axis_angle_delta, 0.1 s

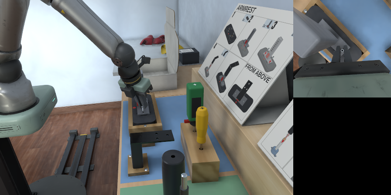R 548 -106 81, 22 26 -94, 76 -64 0, 10. Camera 534 -879 485, 4 90 -44, 99 -8 -7

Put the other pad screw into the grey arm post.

position: 0.1 -0.1 -0.4; rotation: 0.23 0.97 0.00 1.3; gripper: 0.0
